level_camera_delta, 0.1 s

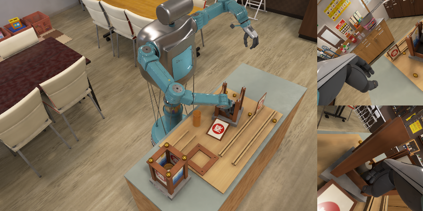R 347 1202 1026, 15 98 -11, 60 0 80, 18, tips 15 30 124, 21 63 126, 4 63 125. L 515 947 1383, 0 100 -1, -73 0 69, 20, tips 15 -29 124, 21 -64 125, 4 -64 125. Base. Camera 2101, -7 73 68, 100 10 0

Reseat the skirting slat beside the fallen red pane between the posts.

R500513499500500500499t500500501i500501500m499500500 L500500500500500500499t500500500i500500500m500500500 B500500500
